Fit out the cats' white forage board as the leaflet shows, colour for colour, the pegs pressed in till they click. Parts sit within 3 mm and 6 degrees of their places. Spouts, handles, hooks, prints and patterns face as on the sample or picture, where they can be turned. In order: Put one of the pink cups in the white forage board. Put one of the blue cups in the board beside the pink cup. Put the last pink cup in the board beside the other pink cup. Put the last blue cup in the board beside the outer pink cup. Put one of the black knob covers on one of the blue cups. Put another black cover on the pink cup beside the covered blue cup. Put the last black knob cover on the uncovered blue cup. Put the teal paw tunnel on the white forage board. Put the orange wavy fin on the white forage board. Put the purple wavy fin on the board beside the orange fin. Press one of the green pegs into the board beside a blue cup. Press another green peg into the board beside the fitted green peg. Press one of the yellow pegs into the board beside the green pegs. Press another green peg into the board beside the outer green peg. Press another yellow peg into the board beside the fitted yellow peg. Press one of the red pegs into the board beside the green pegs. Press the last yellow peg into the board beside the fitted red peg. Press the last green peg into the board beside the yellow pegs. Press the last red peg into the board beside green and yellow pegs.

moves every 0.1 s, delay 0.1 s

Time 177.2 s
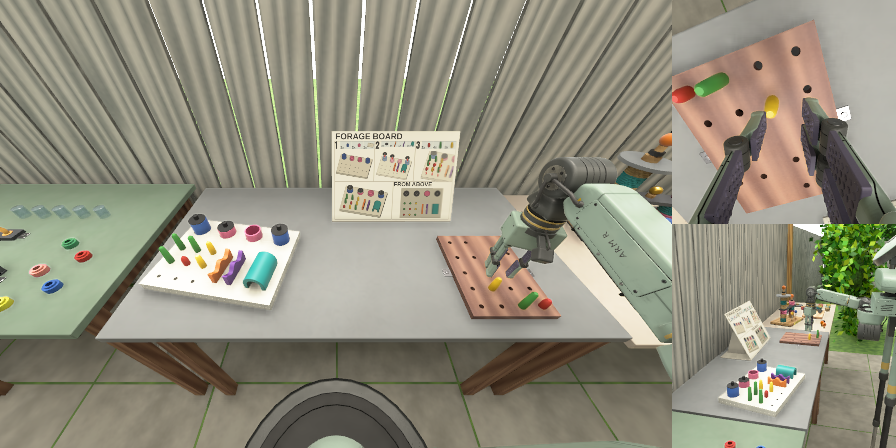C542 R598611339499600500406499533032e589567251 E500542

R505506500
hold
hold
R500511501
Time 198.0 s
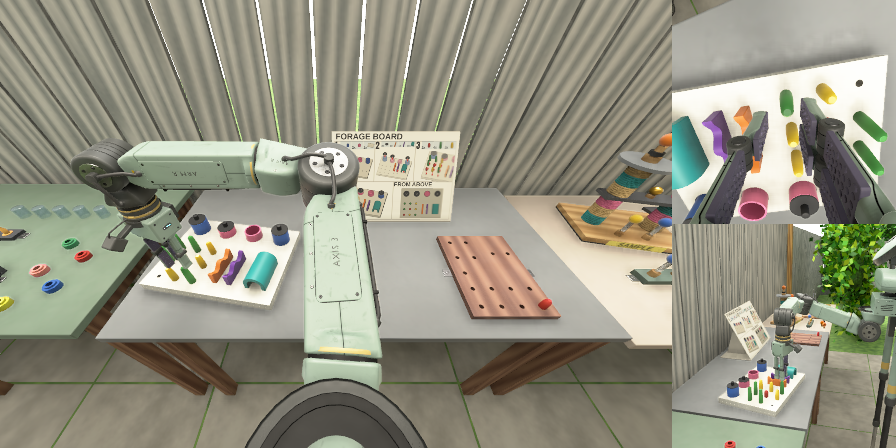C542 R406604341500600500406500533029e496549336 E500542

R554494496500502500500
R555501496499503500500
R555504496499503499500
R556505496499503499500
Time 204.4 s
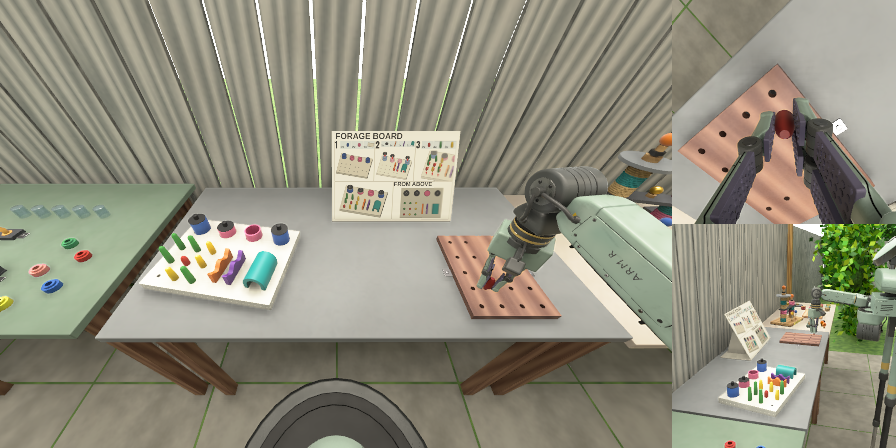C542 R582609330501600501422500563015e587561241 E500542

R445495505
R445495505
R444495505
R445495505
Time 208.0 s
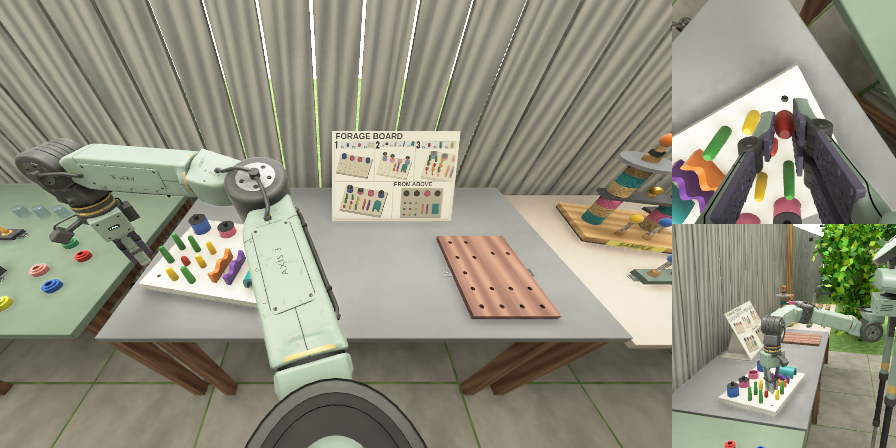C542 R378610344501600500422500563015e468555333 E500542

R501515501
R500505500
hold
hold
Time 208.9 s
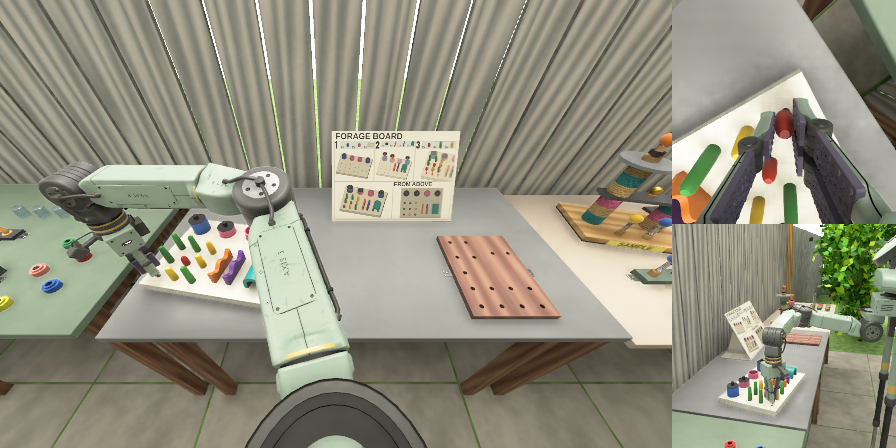C542 R379619344500600500422500563015e469559334 E500542

R500513500
R500516500
R500522500
R500525501
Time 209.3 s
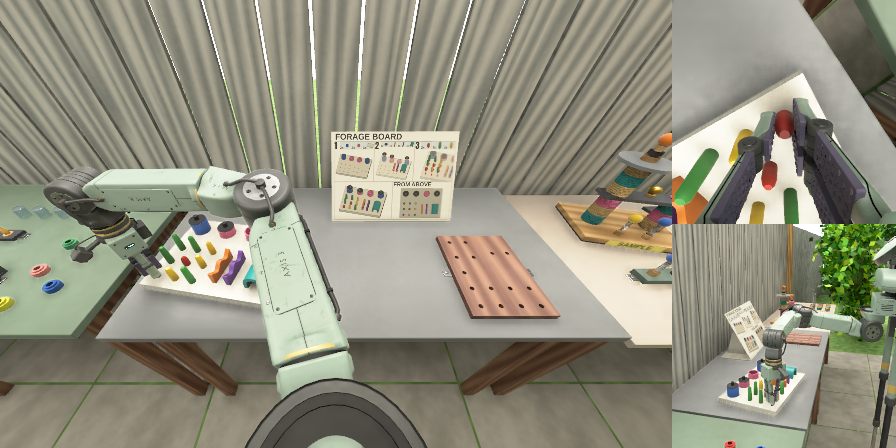C542 R378621344499600501422499563015e468560335 E500542

hold
R500519500
R500511500
R500509500
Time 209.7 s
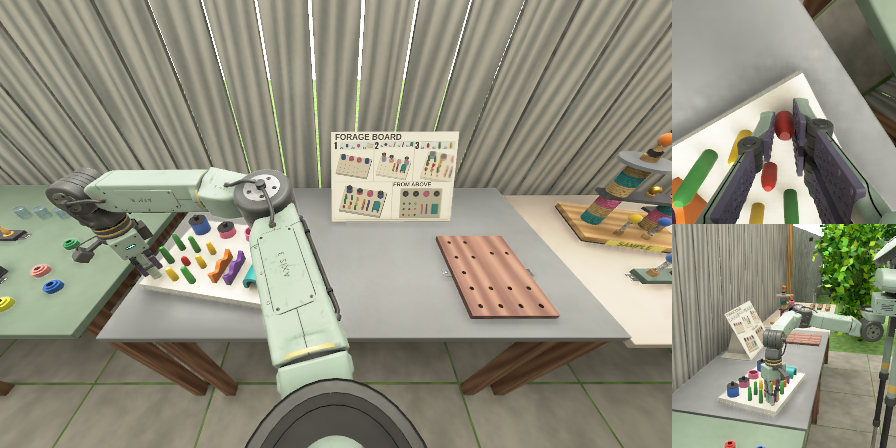C542 R378621344499600501422499563015e468560335 E500542

hold
hold
R500500500
R500492500
R500490500
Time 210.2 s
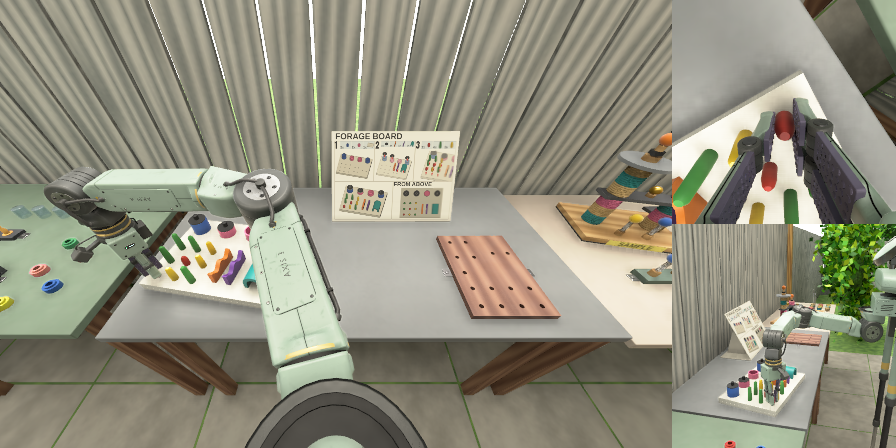C542 R379621344500600500422500563015e469560334 E500542

hold
hold
hold
hold
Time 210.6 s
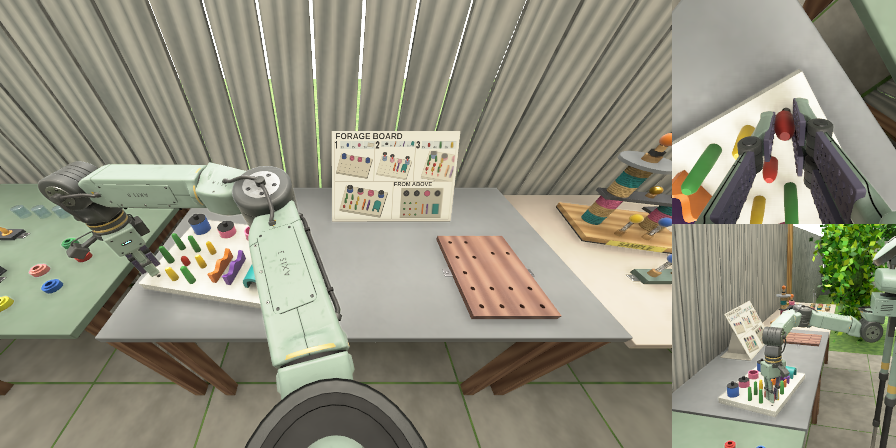C542 R379619344500600500422500563015e469559334 E500542

R500503501
R500508503
R500511502
R500513501
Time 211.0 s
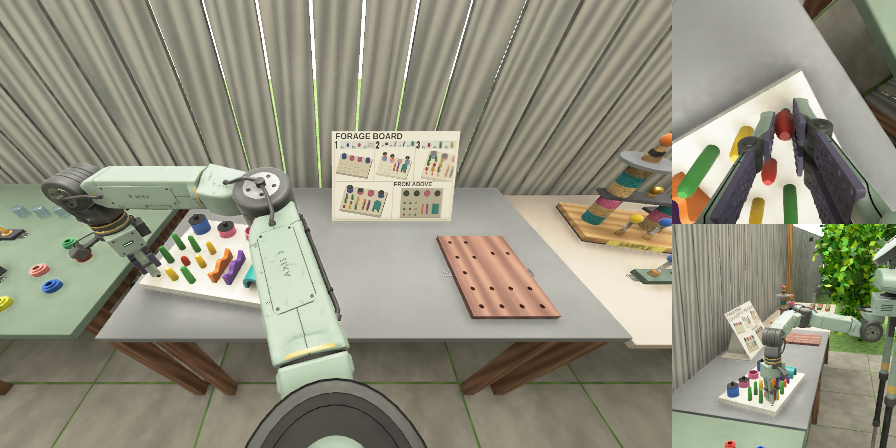C542 R379620344500600500422500563015e469560334 E500542

R500515500
R500519500
R500518500
hold
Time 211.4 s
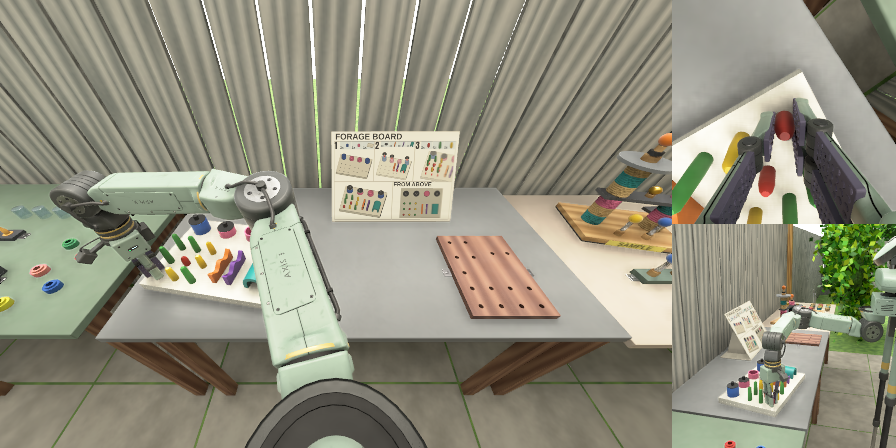C542 R378624345499600501422499563015e468562335 E500542

R500507501
R500500501
R500499500
hold
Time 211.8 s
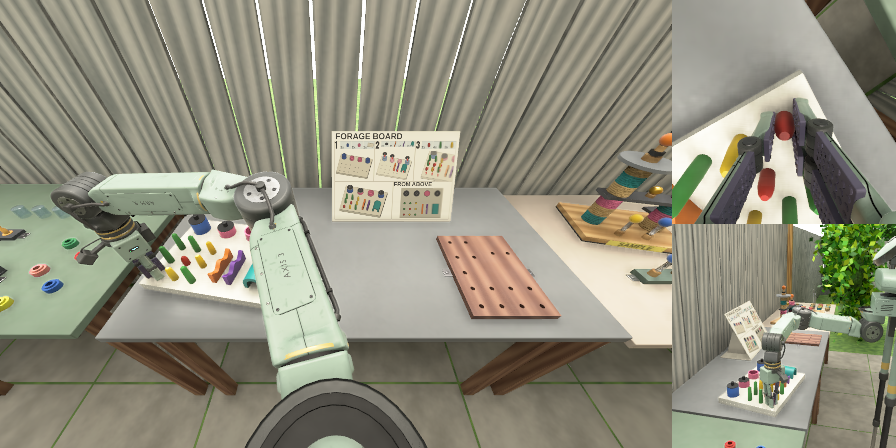C542 R379624344500600500422500563015e468561334 E500542

hold
R500499500500500500513
hold
hold
hold
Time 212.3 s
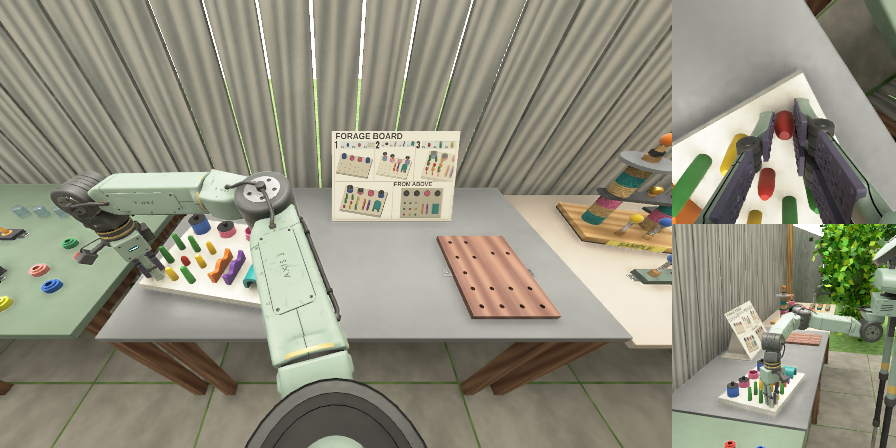C542 R379624344500600500422500563020e469561334 E500542

hold
hold
R500494500
R500483500
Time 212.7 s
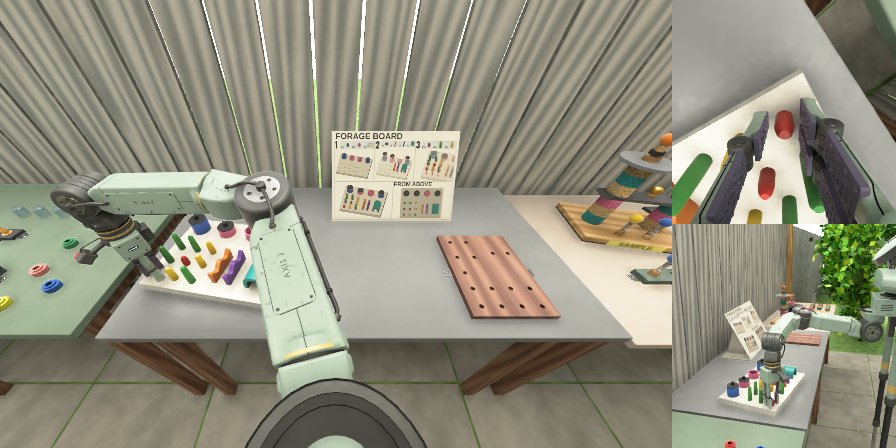C542 R379624344500600500422500563028e469561334 E500542

R500470500
R500461500
R500456498
R500454494
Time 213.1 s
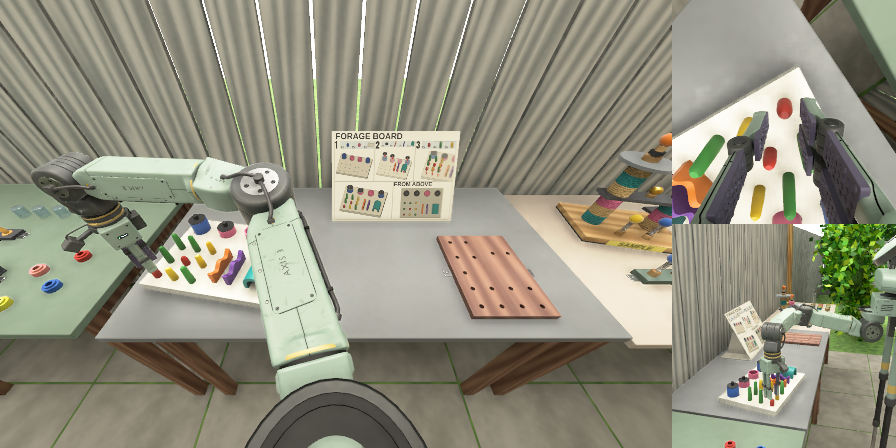C542 R379612344500600500422500563028e468556333 E500542

R500461485
R500473472
R500484468
R500490473
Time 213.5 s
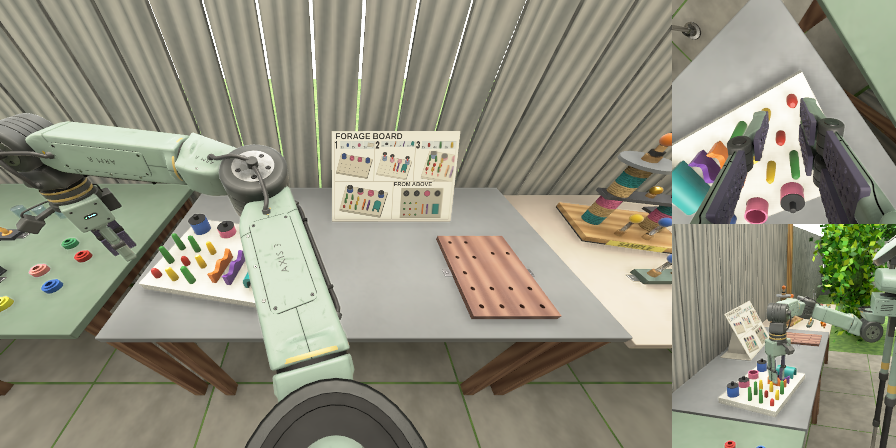C542 R379595337500600500422500563028e468547330 E500542

R500494483
R500498493
hold
hold
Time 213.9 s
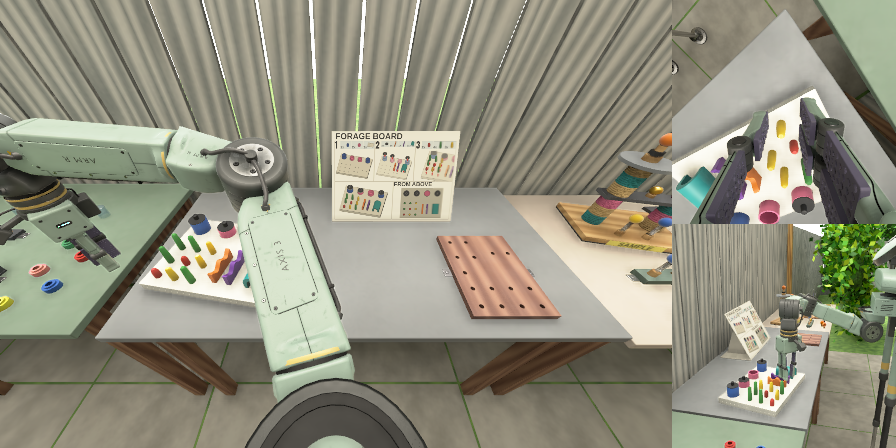C542 R379592329500600500422500563028e468545329 E500542

hold
hold
hold
hold
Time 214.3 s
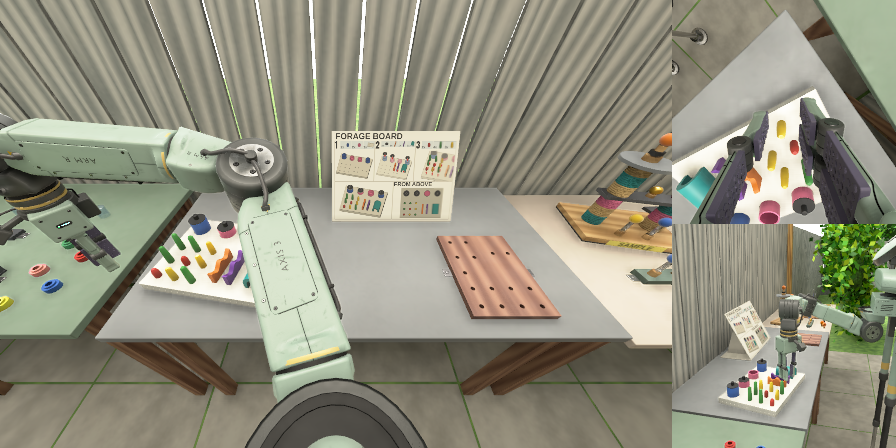C542 R379592329500600500422500563028e468545329 E500542

hold
hold
hold
hold
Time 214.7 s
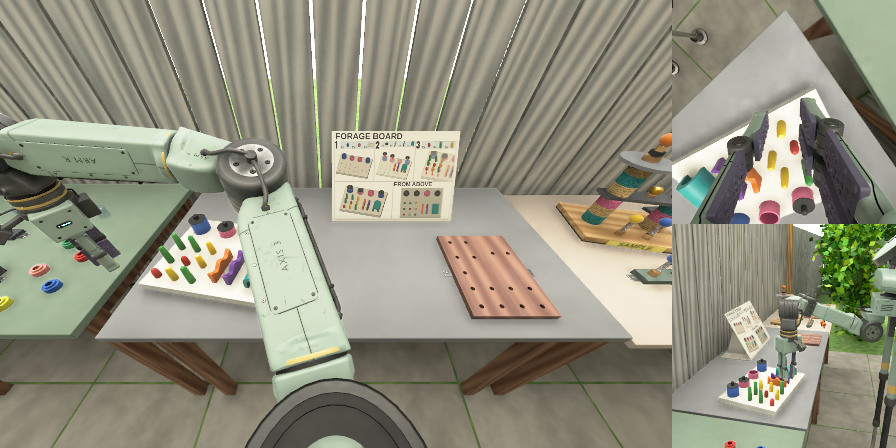C542 R379592329500600500422500563028e468545329 E500542

done
